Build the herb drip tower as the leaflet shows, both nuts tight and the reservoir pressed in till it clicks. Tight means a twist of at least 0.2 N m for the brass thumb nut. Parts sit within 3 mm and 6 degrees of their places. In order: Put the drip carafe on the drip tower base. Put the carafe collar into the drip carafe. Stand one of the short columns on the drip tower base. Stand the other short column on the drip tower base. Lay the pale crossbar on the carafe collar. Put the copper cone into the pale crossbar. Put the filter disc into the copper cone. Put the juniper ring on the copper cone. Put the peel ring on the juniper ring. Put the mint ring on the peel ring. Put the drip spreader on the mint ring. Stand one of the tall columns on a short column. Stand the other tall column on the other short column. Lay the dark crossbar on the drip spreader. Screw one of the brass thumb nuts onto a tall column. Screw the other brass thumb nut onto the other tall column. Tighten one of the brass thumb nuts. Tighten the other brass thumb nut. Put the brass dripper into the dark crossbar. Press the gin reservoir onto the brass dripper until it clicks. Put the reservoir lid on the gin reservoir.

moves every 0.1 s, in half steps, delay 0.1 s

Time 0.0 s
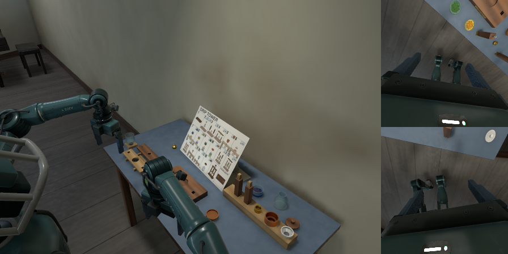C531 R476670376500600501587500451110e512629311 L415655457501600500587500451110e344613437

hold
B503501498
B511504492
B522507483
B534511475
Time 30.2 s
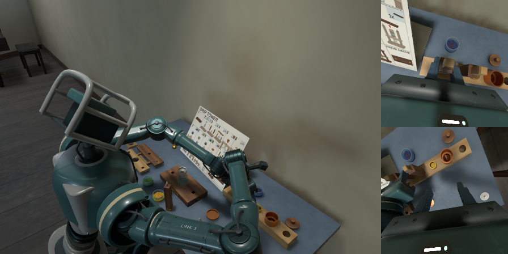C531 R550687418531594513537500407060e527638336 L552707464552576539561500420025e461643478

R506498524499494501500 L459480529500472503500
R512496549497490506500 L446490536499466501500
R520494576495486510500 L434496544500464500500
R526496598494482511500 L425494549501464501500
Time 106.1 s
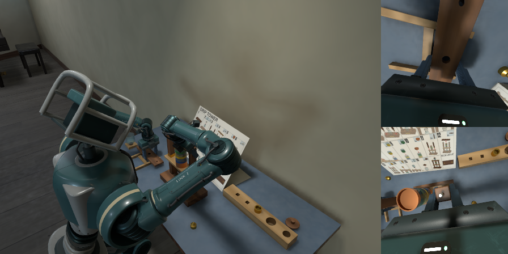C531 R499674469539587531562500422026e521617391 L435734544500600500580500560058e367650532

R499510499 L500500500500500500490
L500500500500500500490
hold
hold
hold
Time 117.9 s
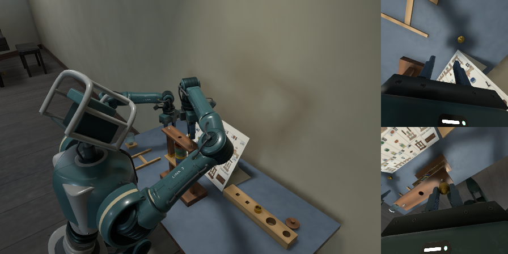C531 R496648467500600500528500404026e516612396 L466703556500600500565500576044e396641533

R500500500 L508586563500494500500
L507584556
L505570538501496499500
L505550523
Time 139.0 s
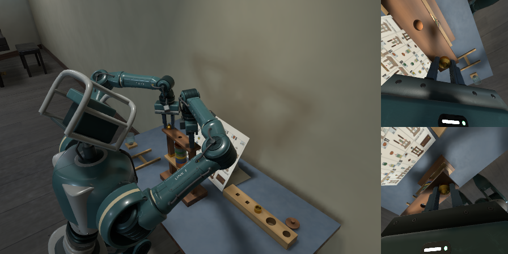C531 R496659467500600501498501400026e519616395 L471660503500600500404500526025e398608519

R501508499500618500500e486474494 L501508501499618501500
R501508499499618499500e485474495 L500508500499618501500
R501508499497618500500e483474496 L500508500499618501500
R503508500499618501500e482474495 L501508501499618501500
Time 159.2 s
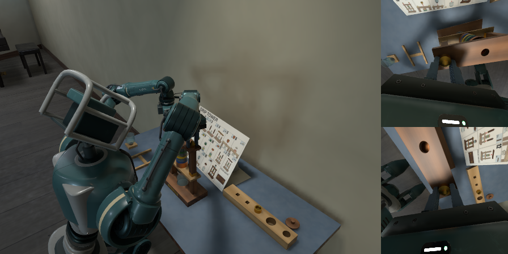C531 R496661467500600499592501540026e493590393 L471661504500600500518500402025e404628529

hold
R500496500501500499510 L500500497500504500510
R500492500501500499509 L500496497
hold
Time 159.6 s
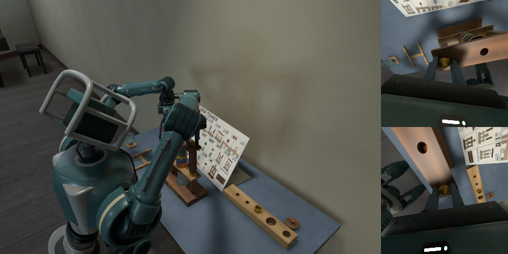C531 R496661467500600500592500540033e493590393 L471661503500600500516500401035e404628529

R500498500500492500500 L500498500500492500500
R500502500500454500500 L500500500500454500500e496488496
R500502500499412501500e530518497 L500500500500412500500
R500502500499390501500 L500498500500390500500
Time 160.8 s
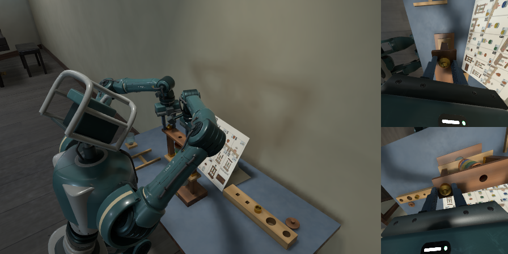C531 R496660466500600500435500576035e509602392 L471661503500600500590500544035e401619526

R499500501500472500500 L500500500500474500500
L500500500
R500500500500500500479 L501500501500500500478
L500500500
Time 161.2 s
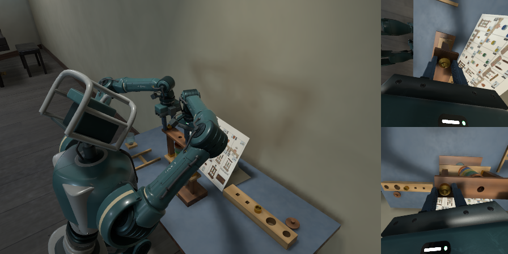C531 R496660467500600500421500561033e511604393 L471661503500600500579500562031e401618525

hold
hold
hold
R500504500 L500504500
R500506500500508500500 L500506500500508500500
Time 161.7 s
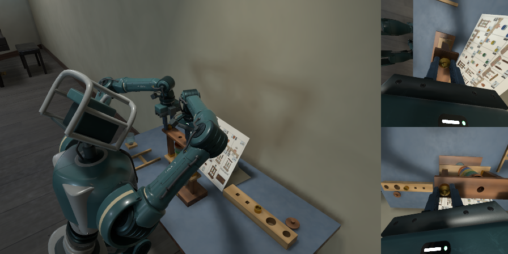C531 R496660467500600500421500561026e511604393 L471661503500600500579500562026e400618525

R501506501500548500500 L500508500500546500500
R503506500500590500500 L500508500500590500500e503514506
R503506500500614500500 L500506500499614501500e505516506
R501504499500618500500 L500506500499618501500
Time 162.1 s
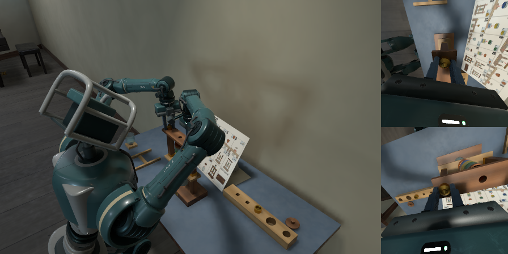C531 R496660467500600500451500587027e509602393 L471661503500600500597499526026e401619526

R503504500500620500500 L500504500499620501500
R501502501500620500500 L500504500500620500500e507520507
R501502501500620500500e457466501 L500504500499620501500
R501502501501620499500 L500504500500620500500
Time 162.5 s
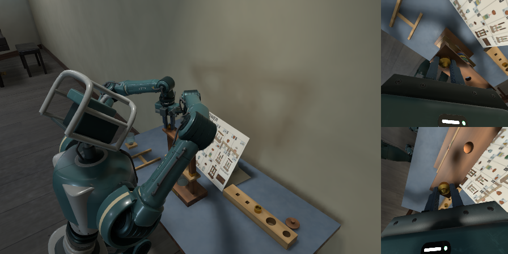C531 R496661467500600499541501591026e501595393 L471661503500600500579500438026e402624528

R501500501501618499500 L500504500500620500500
R501500499501610501500 L499504499500612500500
R503500500503572500500 L501502499500574503500e504508502
R503498500501530499500 L501502499
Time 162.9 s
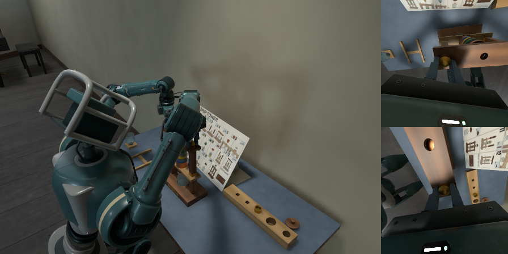C531 R496661467499600500589501545027e494590393 L471661504501600500523500403026e403627529

hold
L501502499500504500500
hold
R500498500500500500510 L500502497500502500510
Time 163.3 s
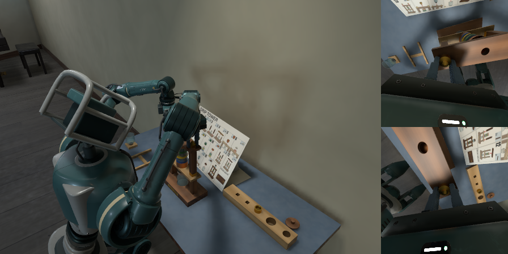C531 R496661467500600500592500540026e493590393 L471661504500600500517500401025e404627529

R500496500500500500505 L500500497499502499506
R500494500500500500504 L501496499500502500504
hold
R500498500500492500500 L500496500500492500500
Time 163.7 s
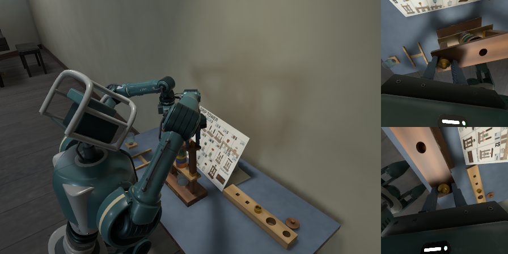C531 R497660467500600500592500540035e493590393 L471661503499600500516500401034e404627528

R500500500500454500500 L500498500500454500500
R499502501500412500500 L500500500501412499500
R500502500500390500500 L500502500501390499500e492480494
R500502500500386500500 L499500501500384500500
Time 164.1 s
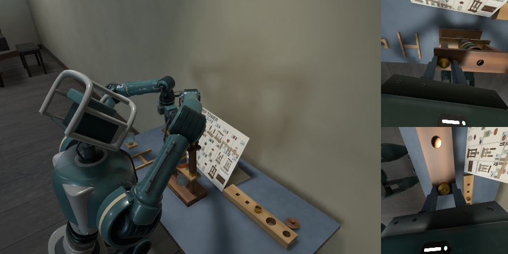C531 R496660467500600500568500574035e496592393 L471661503500600500554500416034e404626528

R499502499499384499500 L500498500500384500500
R497502500499384499500e531526502 L500500500500384500500
R499502501500384500500 L500502500501384499500e490480492
R500500500499384501500 L500500500501384499500
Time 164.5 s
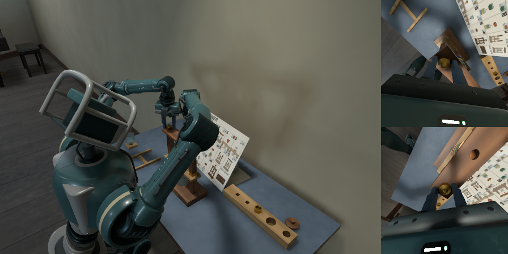C531 R496660467500600500491500600035e504597392 L471661503500600500599500484034e402622527

R500500500500384500500 L500500500500384500500
R500502500500392500500 L500500500500392500500e493482493
R500502500500432500500 L500500500500430500500
R500500500500474500500
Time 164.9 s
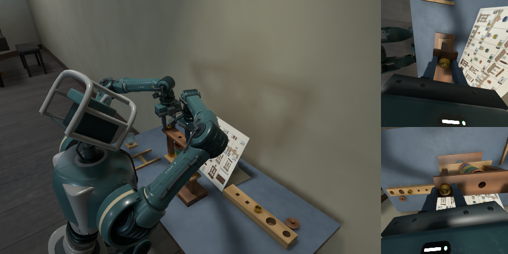C531 R497660467500600500424500565035e511604393 L471661503500600500581500558034e401618525

R499500501500496500500
R499500501500500500479 L499500501500500500479
hold
L500500500
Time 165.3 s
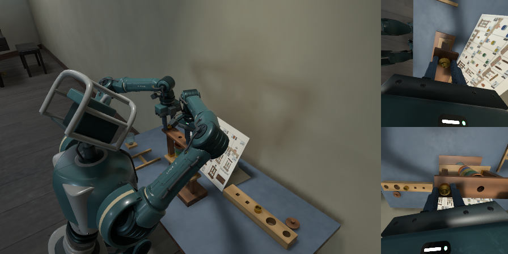C531 R496660467500600500421500561026e511605393 L471661503500600500578500562026e400618525

hold
hold
R500504500 L500504500
R500506500500508500500 L500506500500508500500
R500506500500546500500e487486498 L500506500500546500500
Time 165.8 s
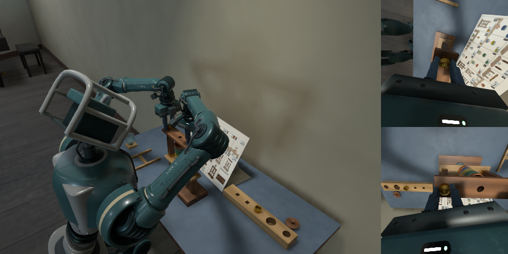C531 R496660467500600500421500561026e512605393 L471661503500600500579500562026e400618525

R503506500500590500500 L500506500500590500500
R503506500500614500500 L500506500499614501500e507518507
R501504499500620500500 L500506500499620501500
R501504499500620500500 L500506500499620501500
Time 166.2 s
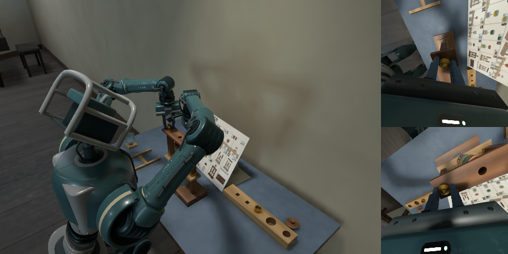C531 R496660467500600500470500595026e508601392 L471661503500600500600500506026e401620526

R501504501500620500500e460468501 L500506500499620501500e507520507
R501502501500618500500 L500504500500620503500
R501500501500618500500 L500504500500620500500
R501500501503618500500 L500504500500620500500e504518507
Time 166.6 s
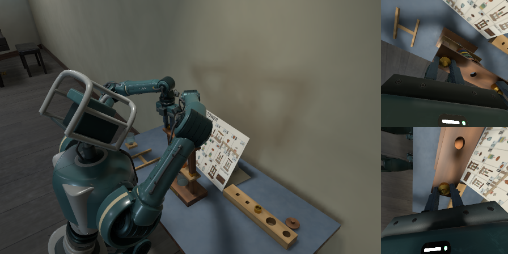C531 R496661467500600500550500586026e500594392 L471661503500600500572500430026e403624528

R503498500501612499500 L499504499499612501500
R503498500503572500500 L500502497499574501500
R501498501503530500500
hold
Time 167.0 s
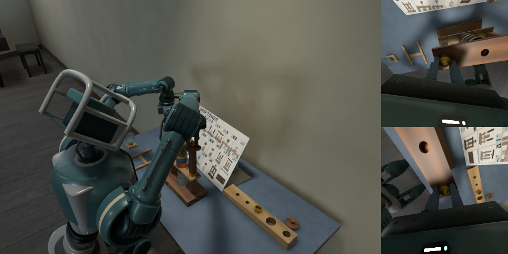C531 R496661467499600500592501540026e493590393 L471661504500600500518500402025e404627529

L500504497500504500500
hold
R501498501500500500516 L501502499500504500517
hold
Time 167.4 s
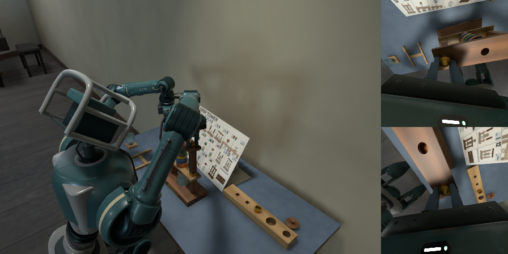C531 R496661467499600500592500539026e493590393 L471661503500600500517500401025e404627529

L501500499
R499500499
hold
hold
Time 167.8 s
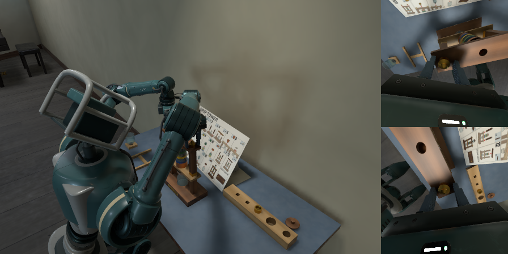C531 R496661467499600500592501539042e493590393 L471661503500600500516500401042e404627529

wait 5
R500502500
hold
hold
hold
R499502501500500500493 L499500501500500500492
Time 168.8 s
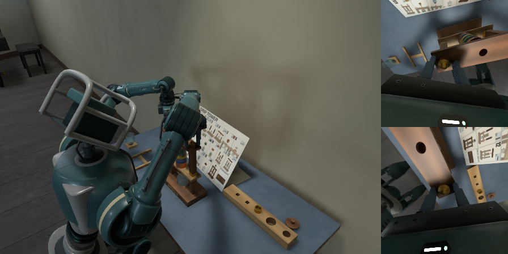C531 R496661467499600500592501539042e493590393 L471661503500600500516500401042e404627529

R497502503499492499500
R497502503499454499500 L499500501
R499502501500410500500
R500502500500388500500
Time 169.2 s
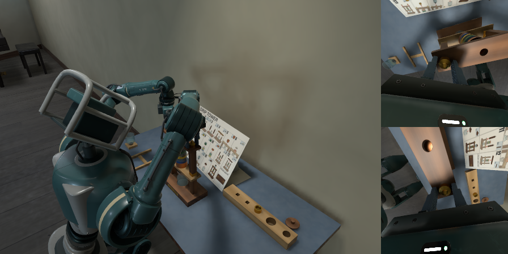C531 R496661467500600500581500558035e494591394 L471661504500600500516500401034e404627529

R500502500500392500500
R499500501500430500500
R500500500
hold
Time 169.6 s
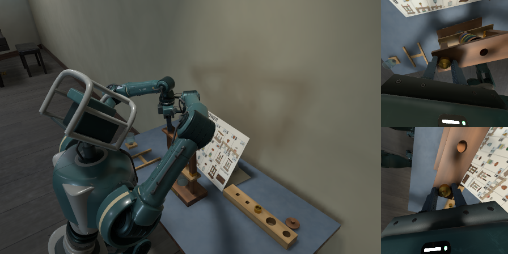C531 R496661467500600500532500595035e502596393 L471661504500600500516500401034e404627529

R500500500500500500479 L500500500500500500479
hold
hold
hold
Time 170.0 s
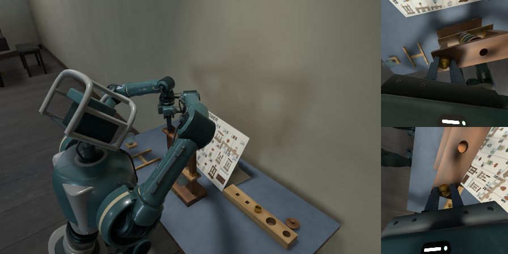C531 R496661467500600500532500595026e502596393 L471661503500600500516500401025e404627529

hold
R500502500 L500502500
R500504500500506500500
R500504500500536500500 L500504500
R500504500500564500500e472482501
R500504500500570500500
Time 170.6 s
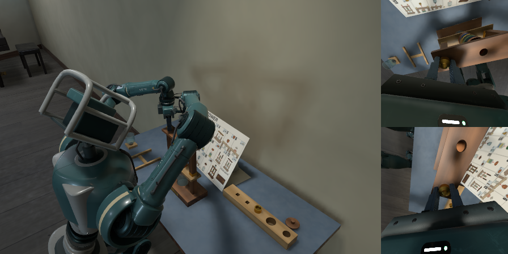C531 R496661467500600500546500589026e500594393 L471661503500600500516500401025e404628529

R500504500500558500500
R503504500500542500500
R503502500500530500500
R501502501500520500500
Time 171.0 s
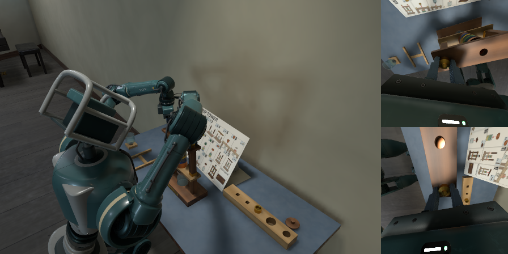C531 R496662467500600500574500567026e496592393 L471661503500600500515500401025e404628529

R501502501500512500500
hold
R500502500500504500500
hold
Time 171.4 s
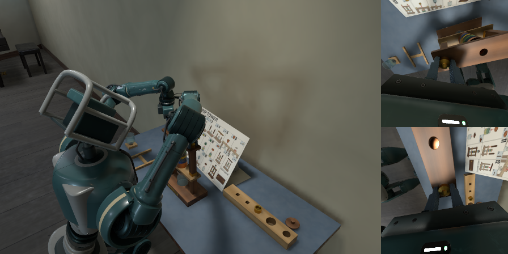C531 R496662467500600500578501562026e496592393 L471661503500600500516500401025e404628529

hold
R501502501500502500516 L501502501500498500517
L501500501
L500500500500500500500
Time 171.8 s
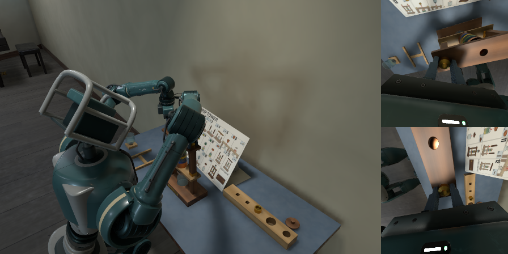C531 R496662467500600500579500562031e496592393 L471661504500600500516500401034e404628529

hold
hold
hold
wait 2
R499476501 L500476500
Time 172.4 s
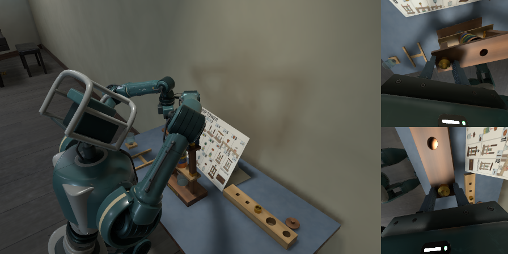C531 R496662467500600500579500561042e496592393 L471661503500600500516500401042e404628529

R500454500500496500500 L497454506500498500500
R504446499503476500500 L481444520502490496500e475472493
R512456495503454503500 L461456541502480493500e441470497
R522474491503440503500 L440482562503474492500e416490506
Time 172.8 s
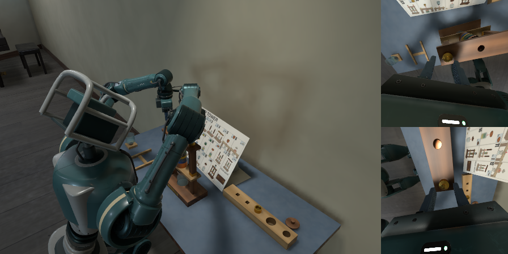C531 R497653467499600501572500570042e496591392 L468653506502600501520500402042e402624528

R529490487503432503508 L428508573503474492534
R536506483501430504500 L424526577502474493500
R541512482500430506500 L424532577502476493500
R545518481500430506500 L424536577505478493500
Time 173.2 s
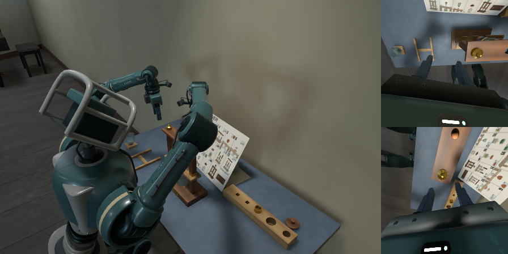C531 R503651464496600501531500595050e503595388 L454655522507600503539500408061e384627530

R546522480500430506500 L426536576505478493500
R548526478500430506500 L426536576503478494500
R549526477498428504500e533532489 L426536576504478496500
R551528476498428504500e530530492 L426536576506476495500
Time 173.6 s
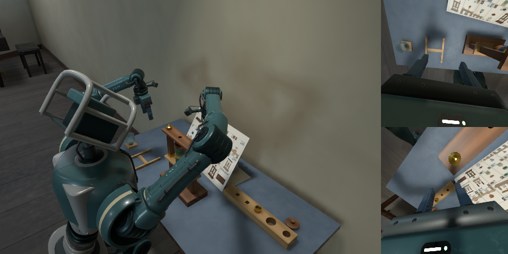C531 R513656459491600498481500598050e513603385 L438662538512599507553499415076e366637530

R551528476498430504500e527532494 L426536576506478495500
R552530474496430504500 L424536577506478495500
R552528474496428504500 L424538577506478495500
R552528474496428504500 L426542576506476495500
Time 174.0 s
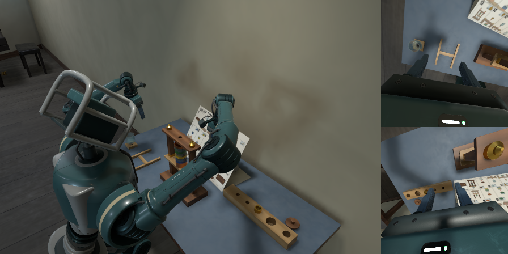C531 R525662453491599491430500572050e520611384 L421671556515598513567500426076e349648525

R554528476497430503500 L430548572506476495500
R554530476496430501500 L433558566509474495500
R554528476494428503500 L438570562509474495500
R554528476493428501500 L446582554509472495500
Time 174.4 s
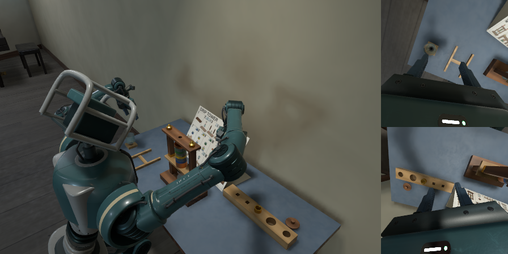C531 R536668448495599484404500529050e524618383 L407683570516597521580500440076e340654519

R556528476494430500500e510516493 L457592545509472495500e472522475
R556528476494430500500e510514491 L469598534509474495500e477520478
R555528477494428500500e511514488 L478598523507476496500e482514484
R552532480494428500500 L487584512506482497500
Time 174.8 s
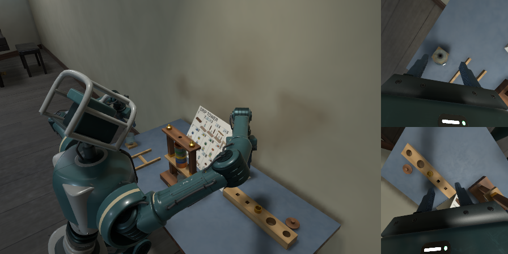C531 R546673444503598481401500485050e526620382 L400700578515595528589500454076e336657515

R550534481494428497500 L496560504504488499500
R546534482494430497500 L501530501503494497500
R543536485496430498500
R539540486497428497500
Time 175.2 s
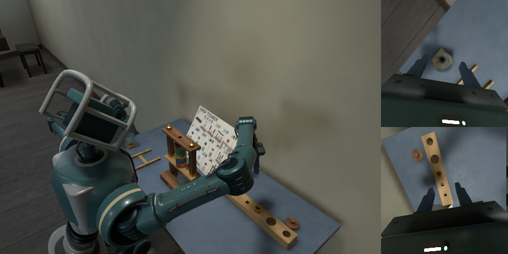C531 R557681440514597481421500439050e528624378 L399711579514594532592500461076e334658514

R534542490497428497500
R530544492496430496500
R527546494497430494500
R522550494499428496500e509520465
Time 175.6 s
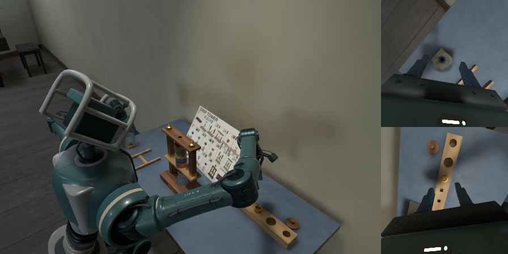C531 R564689438525596489461500408050e531629372 L399711579514594531592500461076e334658514

R519552497499430496500e507520466
R513556499499430496500e507526466
R508558500500430494500e507530464 L500502500
R506560503502430496500
